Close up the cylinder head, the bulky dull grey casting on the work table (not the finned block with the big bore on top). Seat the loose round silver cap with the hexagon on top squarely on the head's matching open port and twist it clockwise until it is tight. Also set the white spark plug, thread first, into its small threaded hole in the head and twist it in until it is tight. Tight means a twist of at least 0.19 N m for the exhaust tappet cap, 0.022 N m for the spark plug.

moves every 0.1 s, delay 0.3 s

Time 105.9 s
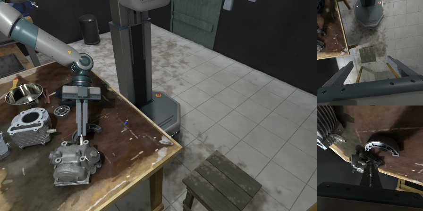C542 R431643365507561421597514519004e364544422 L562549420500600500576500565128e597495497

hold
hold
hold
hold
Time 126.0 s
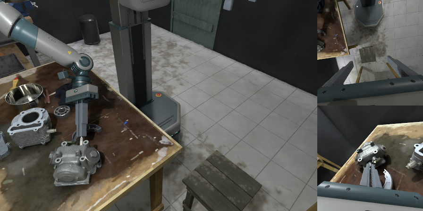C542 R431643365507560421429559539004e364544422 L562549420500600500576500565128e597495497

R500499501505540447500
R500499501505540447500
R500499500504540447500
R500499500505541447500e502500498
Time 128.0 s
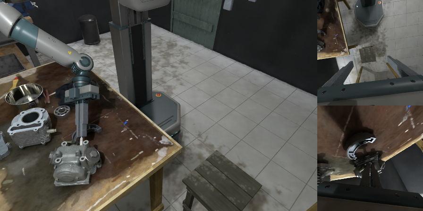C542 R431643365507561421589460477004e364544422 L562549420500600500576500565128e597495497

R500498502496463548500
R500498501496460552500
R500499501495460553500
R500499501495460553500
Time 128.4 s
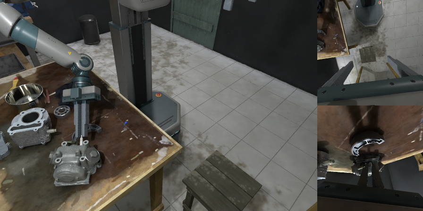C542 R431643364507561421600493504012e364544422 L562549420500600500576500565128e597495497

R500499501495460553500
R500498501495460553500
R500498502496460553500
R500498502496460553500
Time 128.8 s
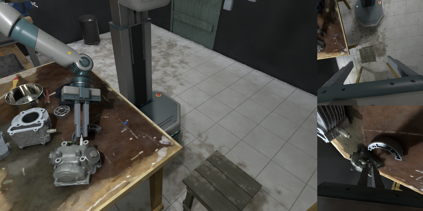C542 R431643364507560421571553547012e364544422 L562549420500600500576500565128e597495497

R500499502496460553500
R500499501495459553500
R500499501495459553500
R500498501495459553500
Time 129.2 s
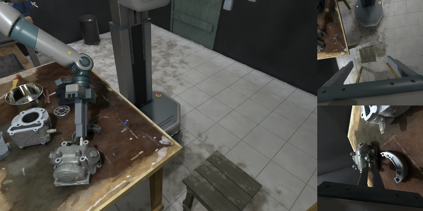C542 R431643365507561421498579561012e364544422 L562549420500600500576500565128e597495497

R500498501495460553500
R500498501495460553500
R500499501496460553500
R500499501496460553500
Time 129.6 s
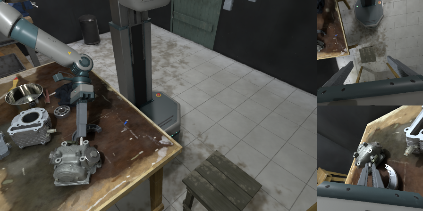C542 R431643365507561421426556536012e364544422 L562549420500600500576500565128e597495497

R500499501496460553500
R500499501495459553500
R500499502495459553500
R500498502496462549487
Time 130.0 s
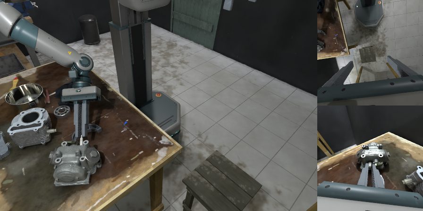C542 R431643364507561421400498490012e365544422 L562549420500600500576500565128e597495497

R500498501497474534500
R500498501499490513500
R500498501501510486500
R501498501503526465500
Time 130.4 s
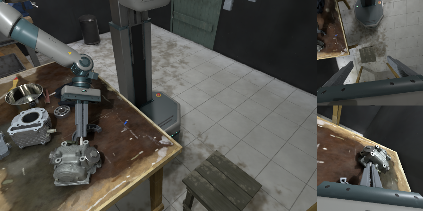C542 R431643365507561421431445452004e365544422 L562549420500600500576500565128e597495497

R500498501504536452500
R500498501504540448500
R500498501504541448500
R500498501504541448500
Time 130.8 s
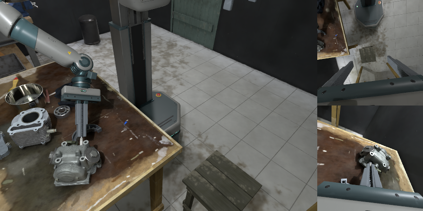C542 R431643365507561421409471469004e364544422 L562549420500600500576500565128e597495497

R500498501504541447500
R500498501504540447500
R500498501504540447500
R500498501504540447500
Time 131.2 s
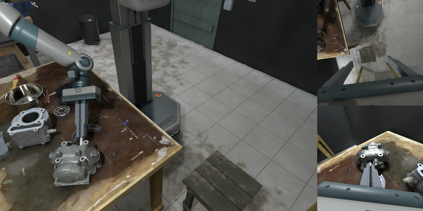C542 R431643365507561421404525511004e364544422 L562549420500600500576500565128e597495497

R500498501504541447500
R500498501504541447500
R500499501504541448500
R500499501504540448500
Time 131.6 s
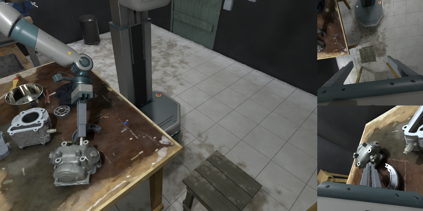C542 R431643365508560421463576554004e364544422 L562549420500600500576500565128e597495497

R500499501504540447500
R500499501505540447500
R500499501505540447500
R500499501505540447500
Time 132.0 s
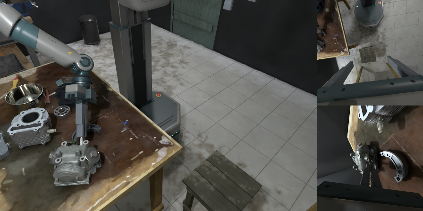C542 R431643364507560420541571557004e364545422 L562549420500600500576500565128e597495497

R500499501504540447500
R500499501504541447500
R500499501504541447500
R500499501504538450500
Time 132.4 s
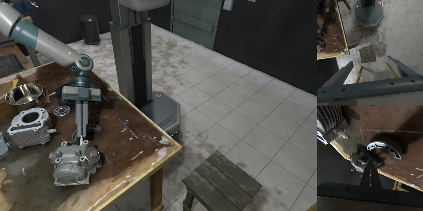C542 R431643364507560421594522525004e364545422 L562549420500600500576500565128e597495497

R500499501503526465500
R500499501502513482500
hold
hold
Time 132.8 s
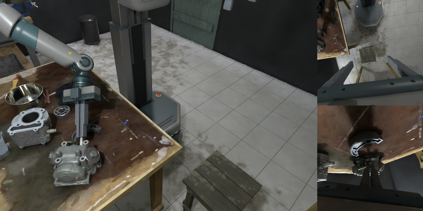C542 R431643364507560421592465481004e364545422 L562549420500600500576500565128e597495497

hold
R500499501500499501510
R500499501499497504508
R500499501498485519500
R500498501497473535500
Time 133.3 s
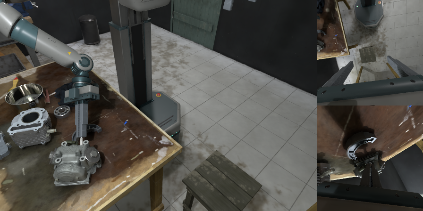C542 R431643364507561421589460477004e364545422 L562549420500600500576500565128e597495497

R500498501496464548500
R500498501496461552500
R500499502495460553500
R500499501495459553500
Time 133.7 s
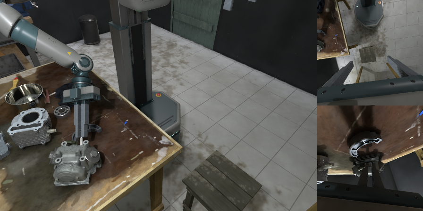C542 R431644364507560421597478492012e364545422 L562549420500600500576500565128e597495497

R500499501495459553500
R500499501496460553500
R500498502496460553500
R501498502495460553500
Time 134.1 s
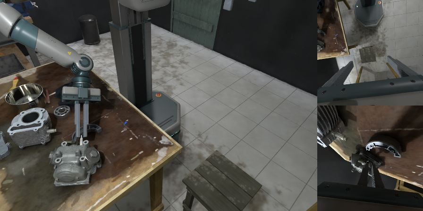C542 R431644364507560421578546542012e364544422 L562549420500600500576500565128e597495497

R500498501495460553500
R500499501495460553500
R500499501496460553500
R500499501496459553500
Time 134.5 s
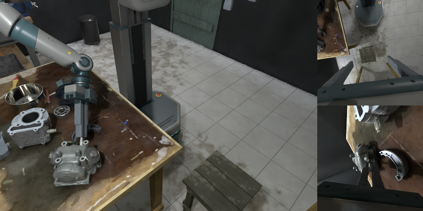C542 R431643364507561421508579561012e364544422 L562549420500600500576500565128e597495497

R500498501495459553500
R500498501495459553500
R500499502495460553500
R500499501495460553500
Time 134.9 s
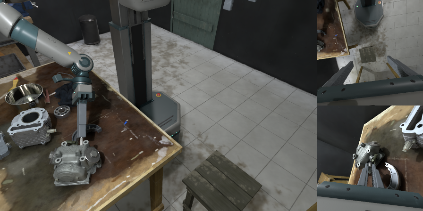C542 R431644364507561421433562542012e364544422 L562549420500600500576500565128e597495497

R500499501495460553500
R500498501496460553500
R500498502496460553500
R500498502496462550488
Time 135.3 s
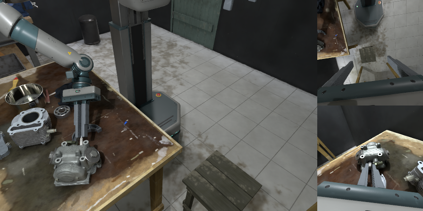C542 R431644364507560421400506496012e364544422 L562549420500600500576500565128e597495497

R500499501497473534500
R500499501499489513500
R500499501501510486500
R500499500503527465500
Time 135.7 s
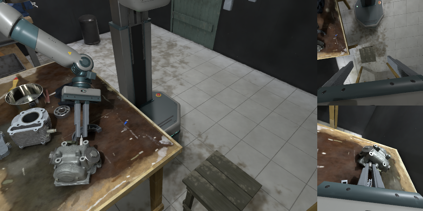C542 R431643364507560421428448454004e364544422 L562549420500600500576500565128e597495497

R500499500504537452500
R500499500504540448500
R500499500504540448500
R500499500504540447500
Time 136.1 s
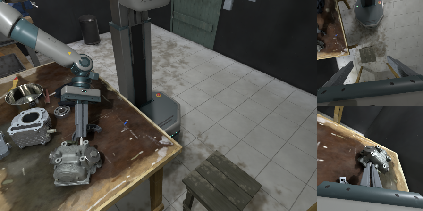C542 R431643364507561421414463464004e364544422 L562549420500600500576500565128e597495497

R500499500504541447500
R500499500504541447500
R500499500504541447500
R500499500504540447500
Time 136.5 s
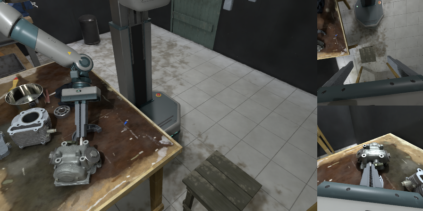C542 R431644364507560421404526511004e364544422 L562549420500600500576500565128e597495497

R500499500504540447500
R500499500504540447500
R500499500505540447500
R500499500505540447500
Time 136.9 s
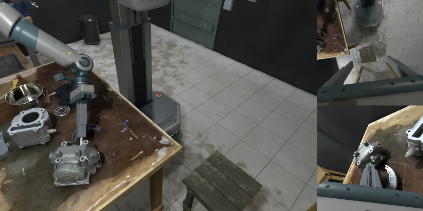C542 R431644364507560421454573551004e364545422 L562549420500600500576500565128e597495497

R500499500505540447500
R500499500505541447500
R500499500504541447500
R500499500504541447500
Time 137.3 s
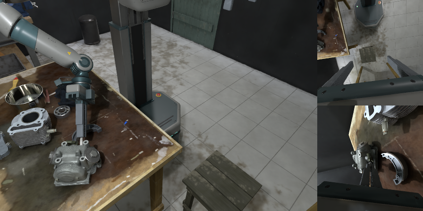C542 R431644364508560421532574559004e364544422 L562549420500600500576500565128e597495497

R500499500504540447500
R500499500504540447500
R500499500505540447500
R500499500504538450500
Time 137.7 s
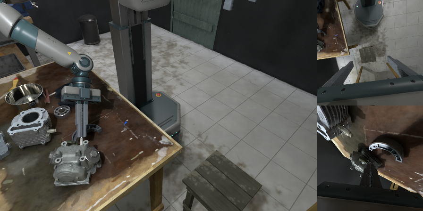C542 R431644364507560421591529530004e364545423 L562549420500600500576500565128e597495497

R500499500503527465500
hold
hold
hold
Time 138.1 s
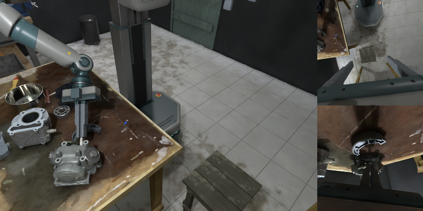C542 R431644364507560421593468484004e364545423 L562549420500600500576500565128e597495497

hold
R500499500500499501510
R500499500499496504508
R500499501498485519500
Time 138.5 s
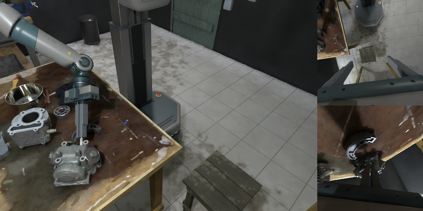C542 R431644364507561421589460477004e364545423 L562549420500600500576500565128e597495497

R500499502497473536500
R501498502496464548500
R501498502496460552500
R500499502495460553500
